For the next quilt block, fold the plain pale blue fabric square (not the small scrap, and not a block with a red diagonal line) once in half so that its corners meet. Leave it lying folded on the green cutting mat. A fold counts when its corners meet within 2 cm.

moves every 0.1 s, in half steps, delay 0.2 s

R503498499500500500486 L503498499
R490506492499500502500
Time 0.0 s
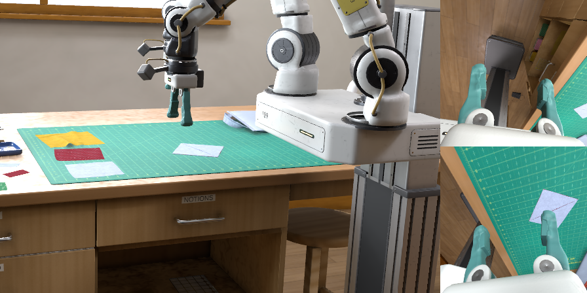C513 R470578724500600500461500592072e528478701 L479577624500600500461500592072e546483615

R466520480498500506472
R442538466497500509500
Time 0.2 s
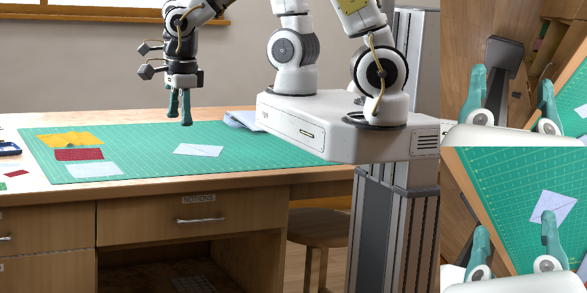C513 R470578724500600500461500592072e528478701 L479577624500600500461500592072e546483615

R420552454496498511460
R411564451496498513460
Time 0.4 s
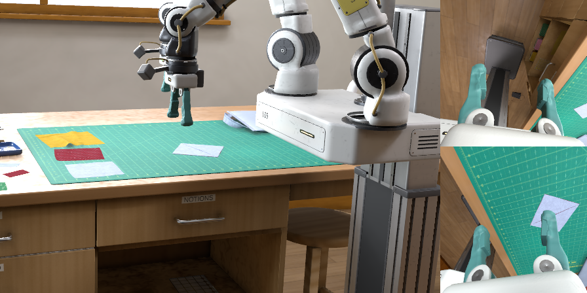C513 R466581722498600499461500592072e526478702 L479577624500600500461500592072e545484615

R408570448493498515462
R411574451493498515500
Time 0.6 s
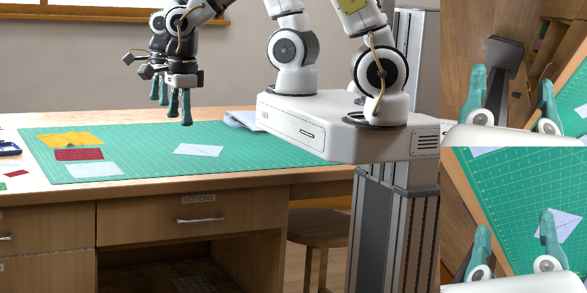C513 R458586717495600498461500592058e519481704 L479577624500600500461500592072e546483615

R415576452495498515500
R418582454495498515500
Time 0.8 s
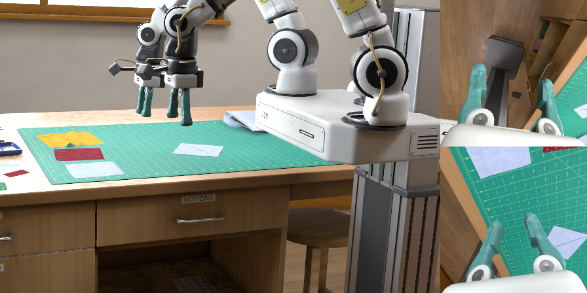C513 R449594712491599495460501592030e511485707 L479577624500600500461500592072e546483615

R422586455495498515500
R432582463495498515500
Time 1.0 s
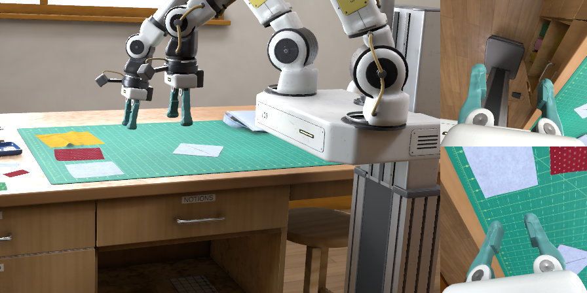C513 R440601708487599494459501591030e503490708 L479577624500600500461500592072e546483615

R447570470496500513500
R468546481497500509500
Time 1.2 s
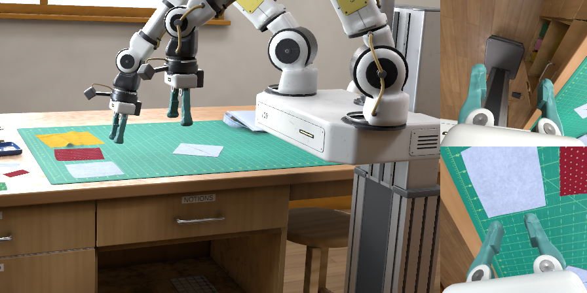C513 R433610704483598492459501591030e495497708 L479577624500600500461500592072e546483615

R487522489
hold
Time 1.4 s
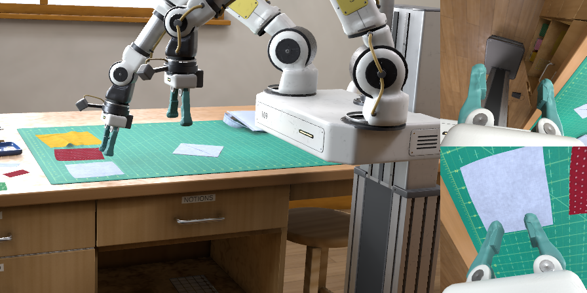C513 R428617701480597490459501591030e489504708 L479577624500600500461500592072e546483615

hold
hold
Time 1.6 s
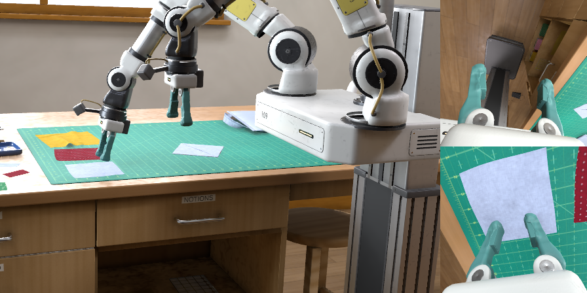C513 R427619701479597490459500591030e487506708 L479577624500600500461500592072e546483615

hold
hold
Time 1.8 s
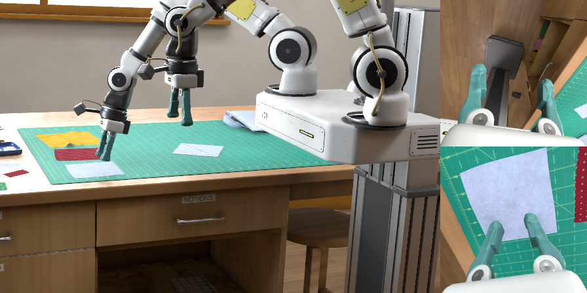C513 R427618701478597490459500591030e487506708 L479577624500600500461500592072e546483615

R504496499
R504494499
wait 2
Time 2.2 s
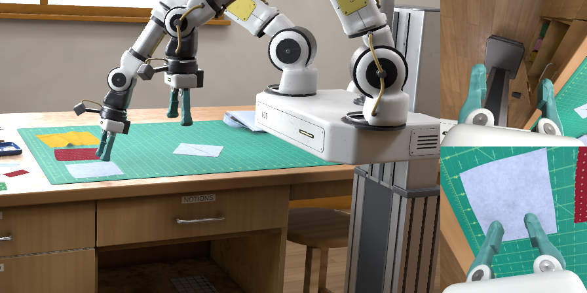C513 R427618701478597490459500591030e488506708 L479577624500600500461500592072e546483615

hold
R499500497
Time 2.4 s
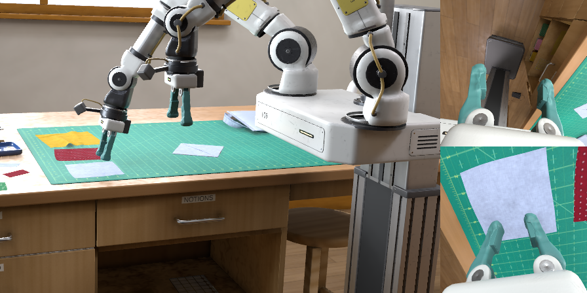C513 R427618701478597490459500591030e488506708 L479577624500600500461500592072e546483615

R490506492
R480514489502502501500
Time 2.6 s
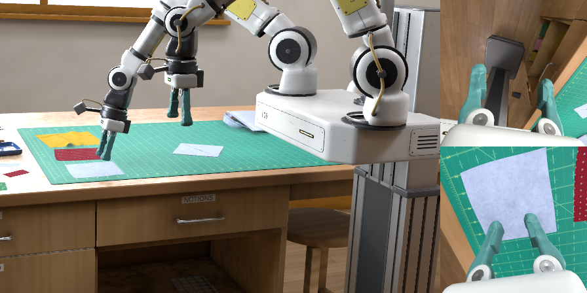C513 R427618701478597490459500591030e488506708 L479577624500600500461500592072e546483615

R477522488
R480526489
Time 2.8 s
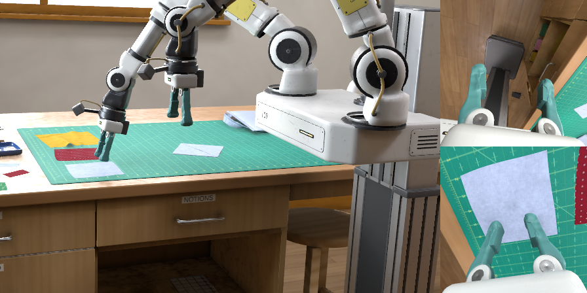C513 R426619700478597490459500591030e487507708 L479577624500600500461500592072e546483615

R491520495
R499510497499500502500
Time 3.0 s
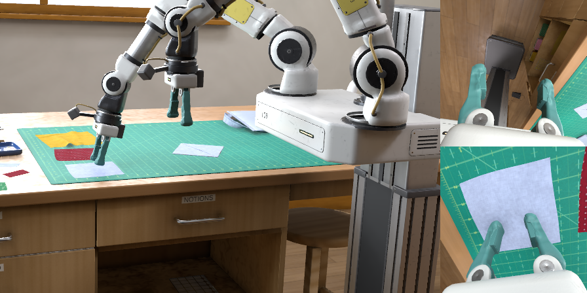C513 R423622699478597491459500591030e485510706 L479577624500600500461500592072e546483615

R502504501 L504498499
R503502499
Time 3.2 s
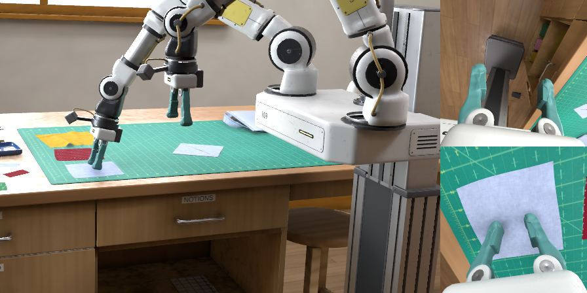C513 R422624699478597491459500591030e484512706 L479577624500600500461500592072e546483615

R503502499
R503504499
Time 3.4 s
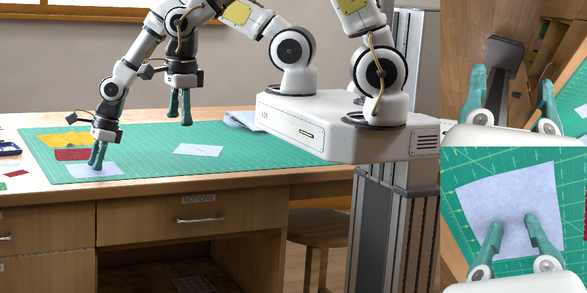C513 R422624699478597490459500591030e483512706 L479577624500600500461500592072e546483615

hold
hold
hold
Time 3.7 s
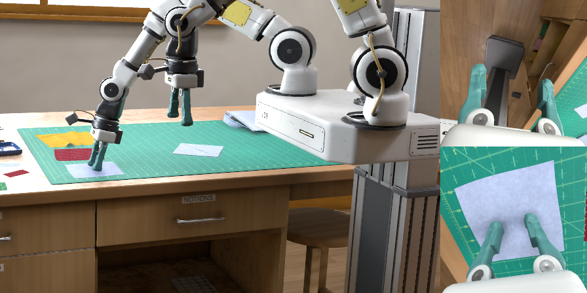C513 R422625699478597490459500591030e483513706 L479577624500600500461500592072e546483615

R503504499500500500496
hold
hold
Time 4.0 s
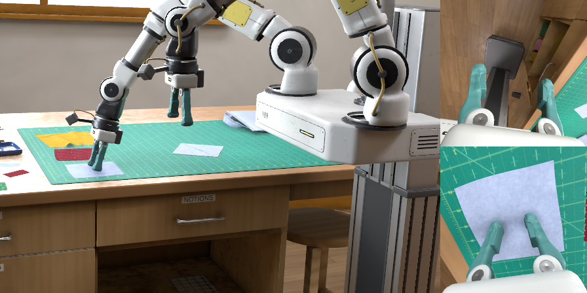C513 R422625699478597490459500591030e483513706 L479577624500600500461500592072e546483615

hold
R503502499500500500495
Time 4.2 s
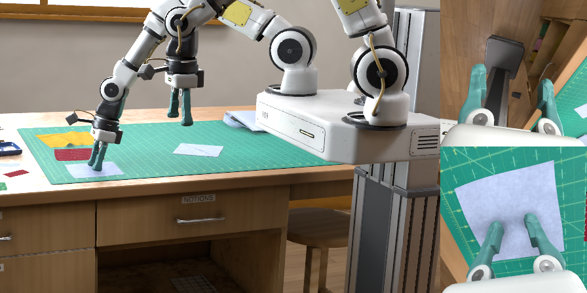C513 R422625699477597490459500591027e483513707 L479577624500600500461500592072e546483615

hold
R502502501502500501494
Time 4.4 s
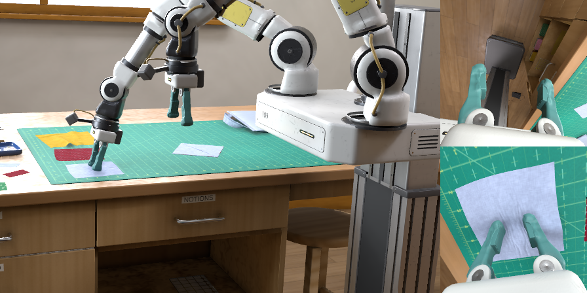C513 R422625698478597490459500591023e483513707 L479577624500600500461500592072e546483615

hold
hold
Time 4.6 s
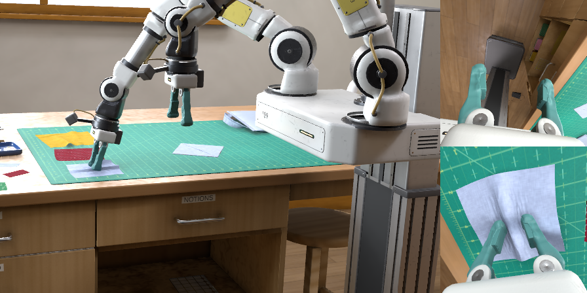C513 R422625698478597490459500591017e483513707 L479577624500600500461500592072e546483615

hold
R502504501
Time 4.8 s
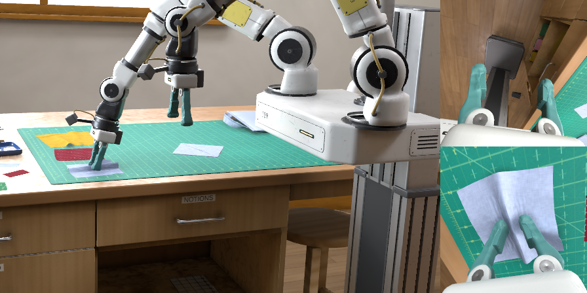C513 R422625699477597491459499591016e483513706 L479577624500600500461500592072e546483615

hold
R503502499
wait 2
R502504501
hold
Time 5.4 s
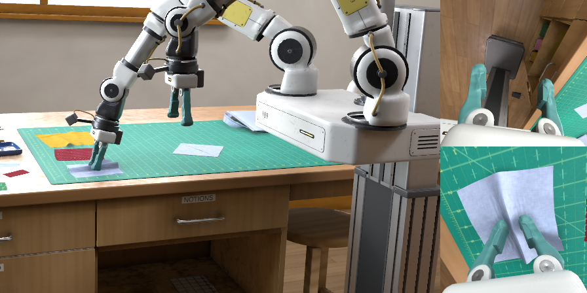C513 R422625698477597491459499591015e483513706 L479577624500600500461500592072e546483615

R502502501
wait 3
R502504501
hold
hold
R502502501
hold
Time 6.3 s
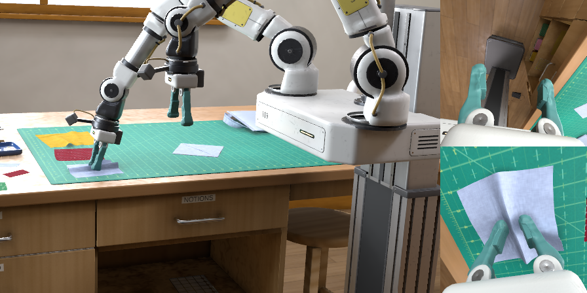C513 R422625699477597491459499591015e483513706 L479577624500600500461500592072e546483615

hold
R502504501
hold
hold
R502502501
hold
hold
R503504499
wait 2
R502502501
hold
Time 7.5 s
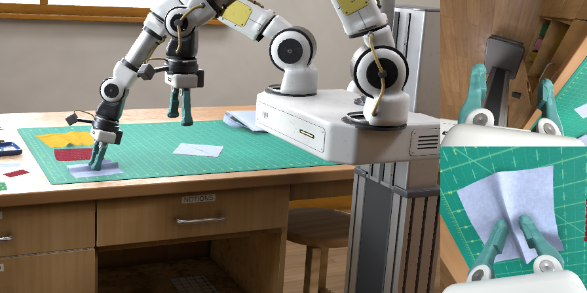C513 R422625699477597491459499591015e483513706 L479577624500600500461500592072e546483615

hold
hold
R502504501
hold
hold
R502502501
hold
hold
R503504499
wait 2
R502502501
hold
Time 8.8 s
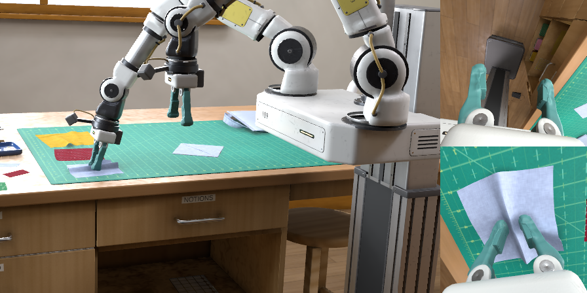C513 R422625699477597491459499591015e483513706 L479577624500600500461500592072e546483615

hold
hold
R502504501
hold
hold
R502502501500500500497
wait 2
R503504499
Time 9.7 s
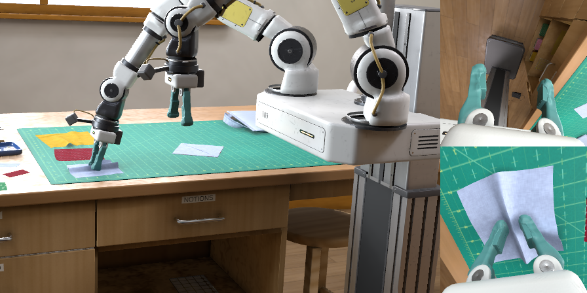C513 R422625699477597491459499591015e483513706 L479577624500600500461500592072e546483615

hold
hold
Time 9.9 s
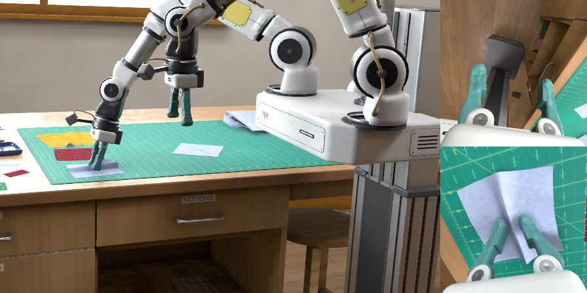C513 R422625699477597490459500591013e483513706 L479577624500600500461500592072e546483615

hold
hold
